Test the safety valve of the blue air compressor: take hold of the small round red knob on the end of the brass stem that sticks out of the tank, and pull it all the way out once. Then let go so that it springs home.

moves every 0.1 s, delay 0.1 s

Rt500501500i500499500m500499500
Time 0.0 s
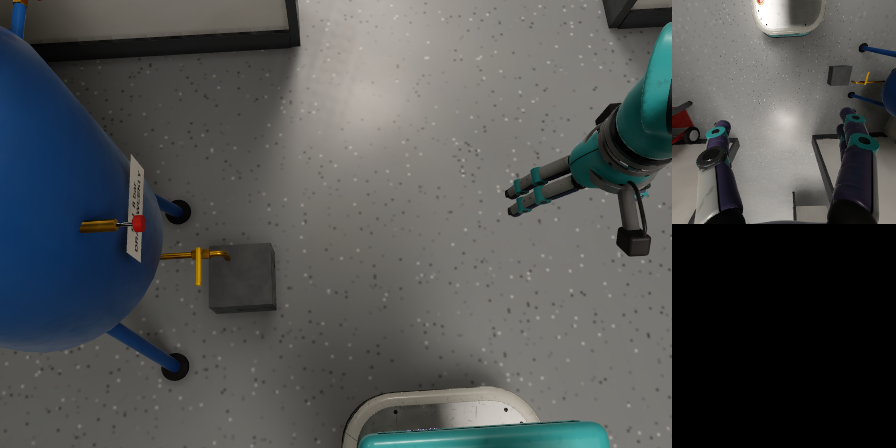C572 R559646305500600500400500494106t500437622i510562623m490562623e555576240

R493503501498502502500t500509500i500491500m500491500
R482509502496504505500t500512500i500488500m500488500
R470515503493506509500t500511500i500489500m500489500
R461519504491508512500t500509499i500490499m500490499
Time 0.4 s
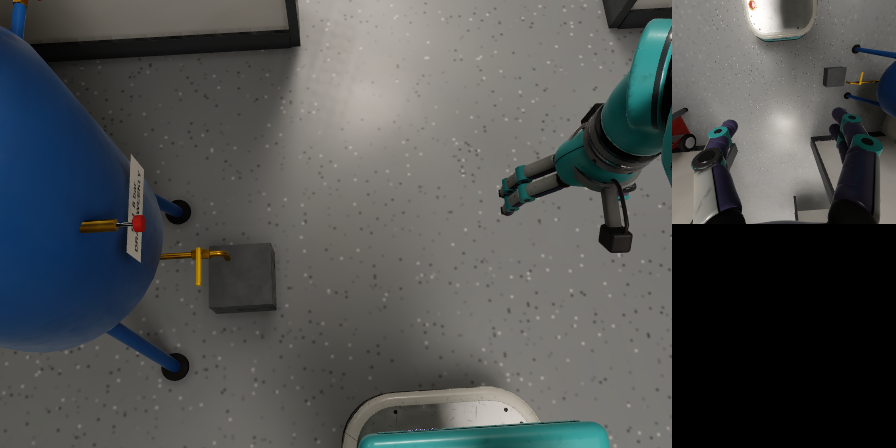C572 R552649305493600495400493500089t500448623i510551624m490551624e554577244

R456522505490509513500t500507499i500489499m500490499
R454523504490510514500t500506500i500489500m500489500
R453523504490510514500t500506500i500495500m500495500
R454523504490510514500t500506500i500495500m500495500
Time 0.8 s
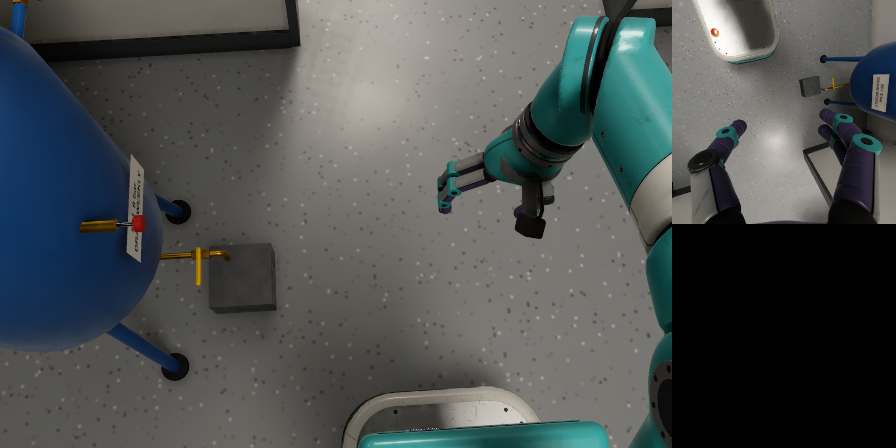C572 R533659306474595482404476515071t500455622i510540623m490540623e551582255

R454524505490510515500t500502500i500499500m500499500
R454524505490510515500t500506501i500491500m500491500
R455524505490510514500t500501500i500499500m500498500
R455524504490510514500t500503500
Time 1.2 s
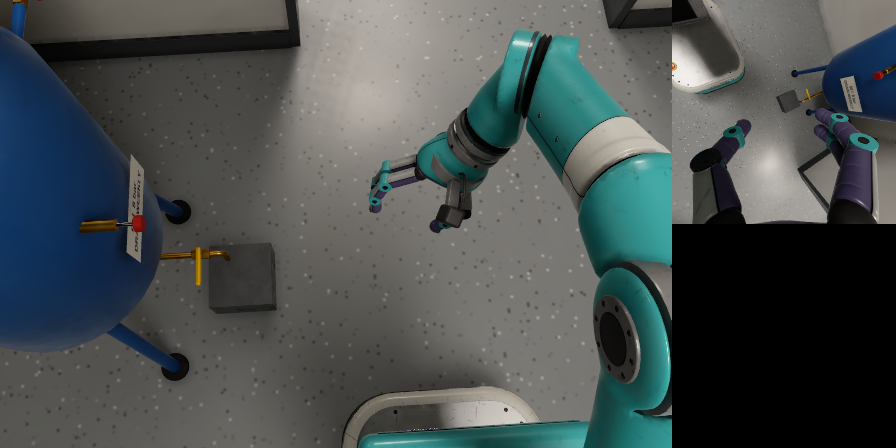C572 R513668308454584473413463533060t500460623i510535623m490535623e547589265

R454524504490510515500t500511499i500493500m500493500
R454524505490510515500t500502500i500501500m500502500
R454524505490510514500t500499500m500502500
R454523504490510514500
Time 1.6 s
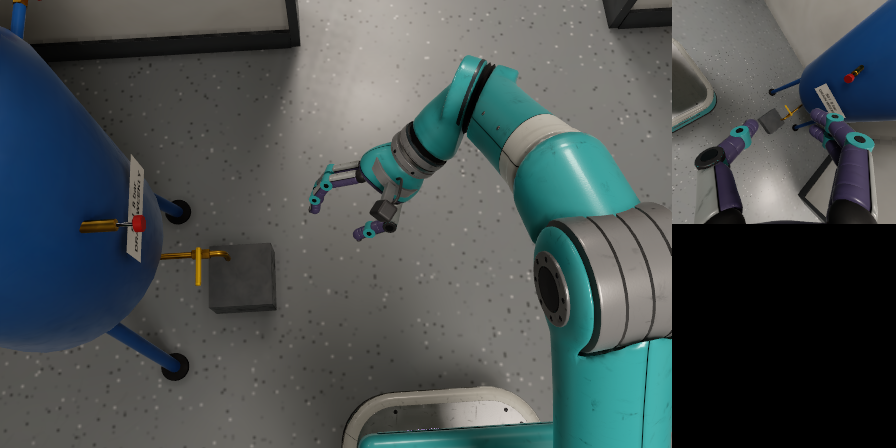C572 R493678309434569469427454551056t500464623i510535623m490535623e542600275

R454523503490511514500
R454523504490511514500
R453523504490511515500
R453522503490511515500
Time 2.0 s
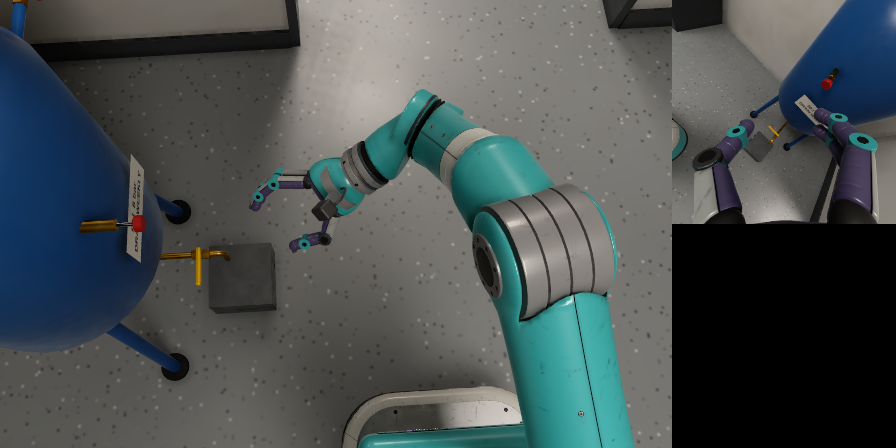C572 R471689311417547471448450569061t500462623i510537623m490537623e534613282

R453521503490510514500
R453520503490510514500
R458517502491510512500
R467513501493508510500
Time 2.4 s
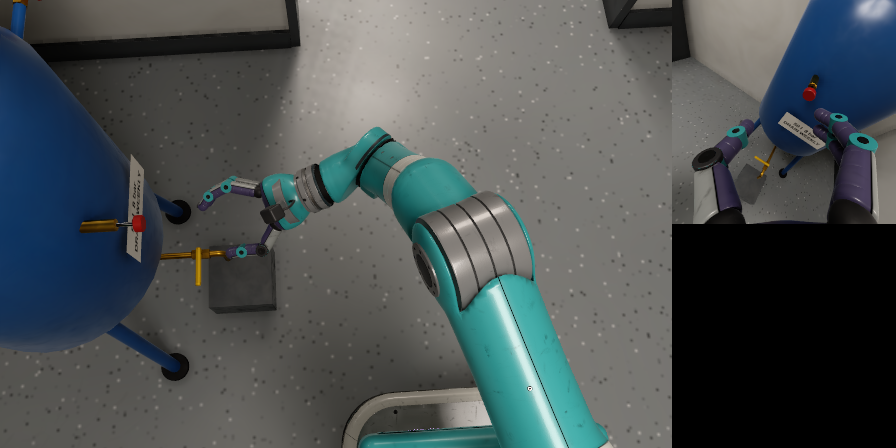C572 R454695311408530476464453581061t500462623i510537623m490537623e524629285

R480507500496505507500
R492503500
hold
R500500501500501500500
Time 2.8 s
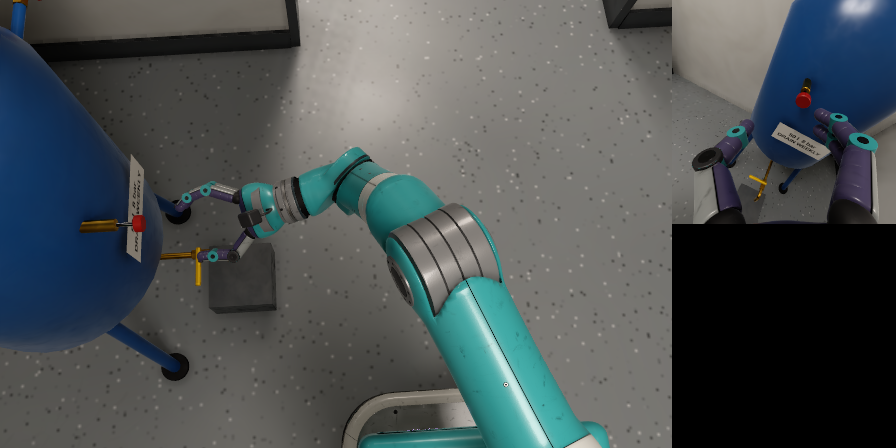C572 R449697311405523479470454584061t500462623i510537623m490537623e522634285

hold
Ri500499500m500499500
R493501501498502503500t500505500i500495500m500495500
R483502503495505507500
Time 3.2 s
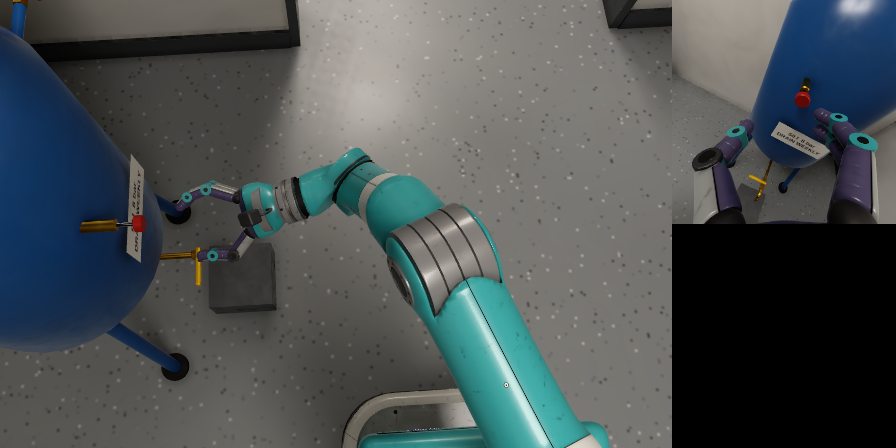C572 R448697312404522480472455585059t500462623i510536623m490536623e521635285

R473503505493507510500i500495500m500495500
R468504505491508511500t500504500i500495500m500495500
R469504504491508511500t500505500i500495500m500495500
R472504504493508509500t500505500i500495500m500495500
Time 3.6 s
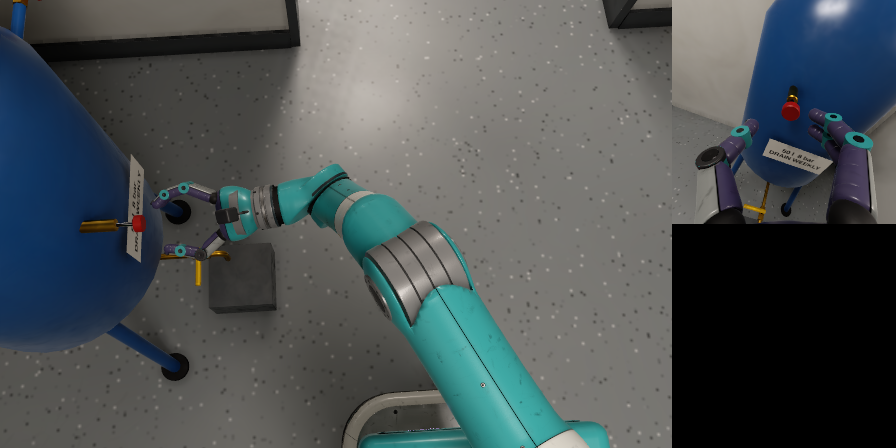C572 R434698314401504489488463592046t500469623i510529623m490529623e515646282

R477502503496506506500t500505500i500495500m500495500
R483501501498503503500t500505500i500495500m500495500
R490500500t500506500i500495500m500495500
Rt500506500i500495500m500495500
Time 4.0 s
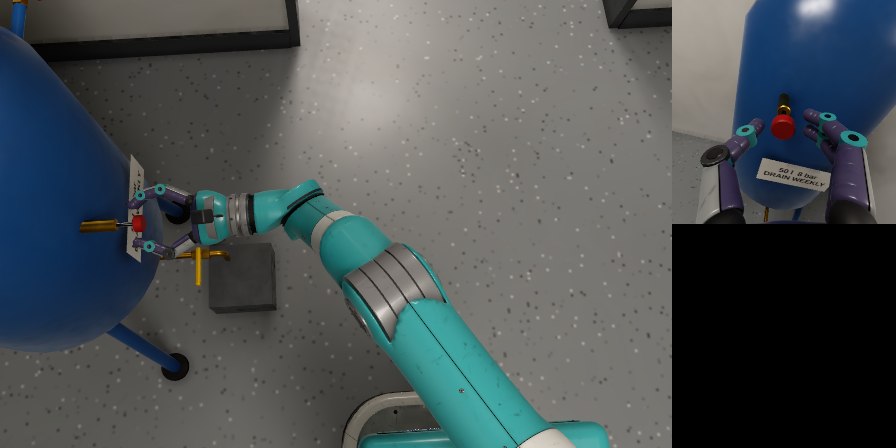C572 R428699314400500493493466594036t500474623i510524623m490525623e511653280

Rt500506500i500495500m500495500
Rt500506500i500495500m500495500
Rt500506500i500495500m500495500
Rt500506500i500495500m500495500
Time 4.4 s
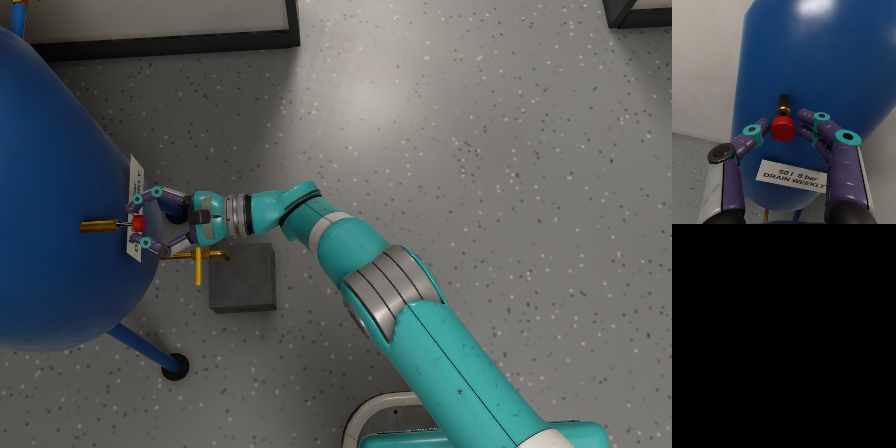C572 R428699314400500493493466594024t500481623i510519623m490519623e511653280

Rt500501500i500495500m500495500
Rt500500499i500495500m500495500
Ri500495500m500495500
Ri500495500m500495500
R500500500i500494500m500494500
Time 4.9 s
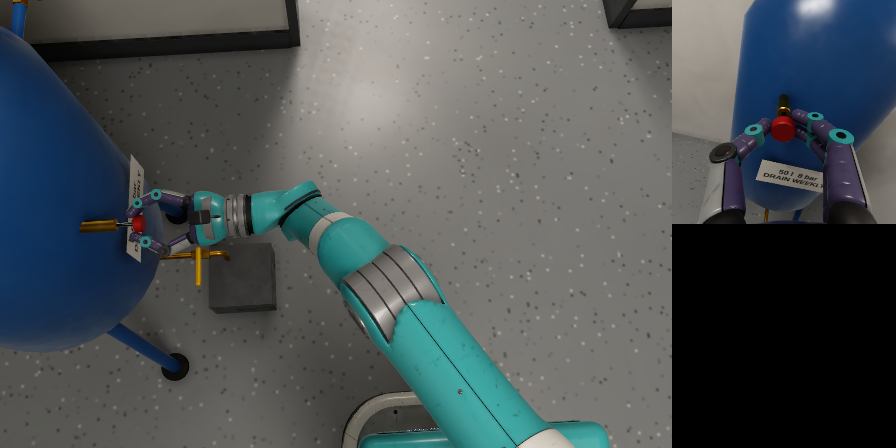C572 R428699315400500493493466594018t500480622i510512624m490513624e511653280

R501500500t500508498i500495498m500495498
R504500500t500520491i500487493m500486493
R507500500t500530484i500479488m500479488
R510500501t500530482i500477487m500477487
R511500501t500529484m500477488
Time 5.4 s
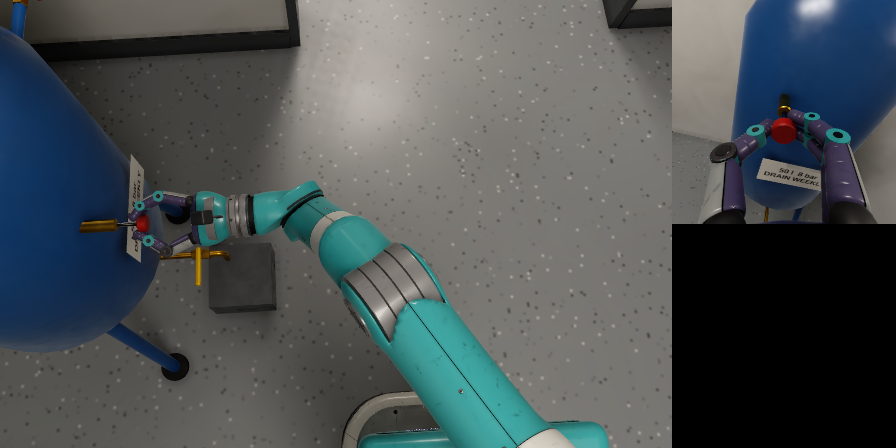C572 R429699314400500493493466594010t500485621i510510622m490510622e512651280

R511499502t500527485
R511499503t500526485
R512499503m500477488
R512500503
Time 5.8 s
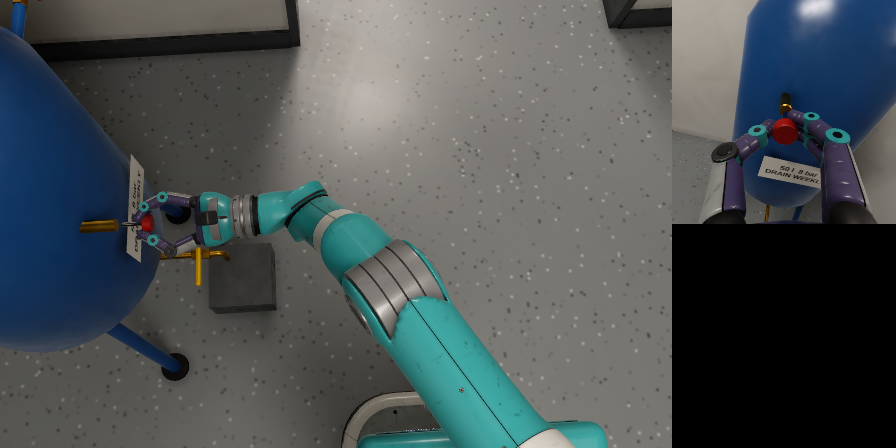C572 R430699314400500492493466594010t500486621i510510622m490511623e512650281

R512500503
hold
hold
hold
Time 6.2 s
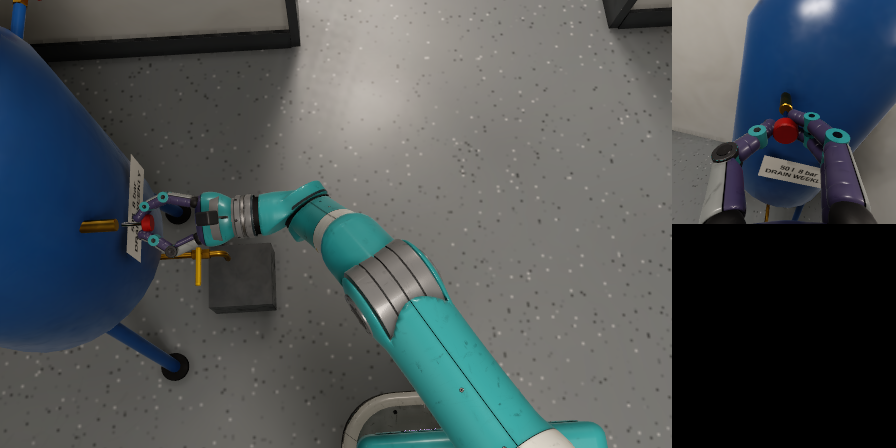C572 R430699314400500492493466594011t500486621i510511623m490511623e512650281

hold
hold
hold
R511499503t500520490i500483492m500483492
